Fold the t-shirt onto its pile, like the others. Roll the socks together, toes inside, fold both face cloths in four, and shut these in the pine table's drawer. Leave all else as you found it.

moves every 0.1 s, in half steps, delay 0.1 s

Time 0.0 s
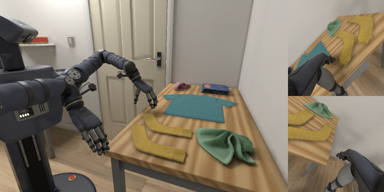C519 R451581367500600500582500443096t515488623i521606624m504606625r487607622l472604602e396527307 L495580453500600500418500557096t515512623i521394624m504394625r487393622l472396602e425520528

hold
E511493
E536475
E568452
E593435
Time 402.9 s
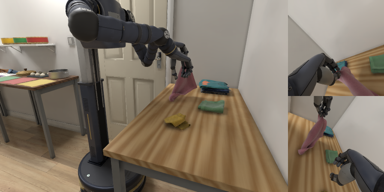C519 R540539442510599505588489546028t515526624i521569625m504568625r487569621l473571609e452485378 L559524505540592501408540499001t517459623i521442625m504444625r488448621l473446609e503534570

L506458486498510490500
L504458484498512490500e524488496
L504456484498512488500e526486496
L504458484500510488500e522486494
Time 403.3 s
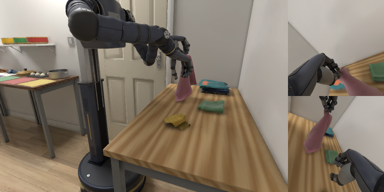C519 R540539442509599505588489546028t515526624i521569625m504568625r487569621l473571609e452485378 L560514501547588496412547507001t517459623i521441625m504444625r488448621l473446609e507532568

L504458484500510490500e520488490
L502458484498512490500e520488490
L502458484498512490500e520488492
L504460486498510490500e520486492
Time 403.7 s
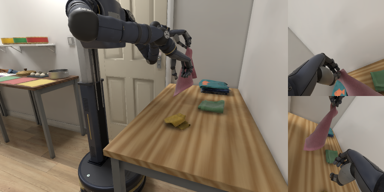C519 R540539442509599505588489546028t515526624i521569625m504568625r487569621l473571609e452485378 L561504497553584491417554514001t517458623i521441625m504444625r488448621l473446609e512529566

L502476492
hold
L500500500
hold
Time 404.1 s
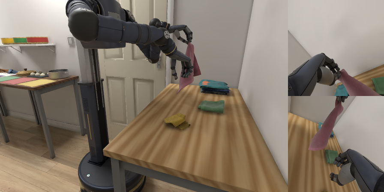C519 R540539442509599505588489546028t515526624i521569625m504568625r487569621l473571609e452485378 L561499495556582488420558517001t517458623i521441625m504444625r488448621l473446609e515527565

hold
hold
hold
E491491
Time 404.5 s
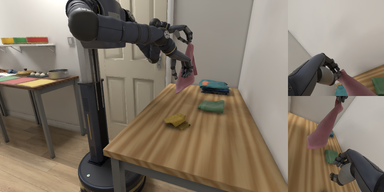C519 R540539442510599505588489546028t515526624i521569625m504568625r487569621l473571609e452485378 L561499495556582488420558517001t517458623i521441625m504444625r488448621l473446609e515527565

E470472
E449453
E444448
E459462
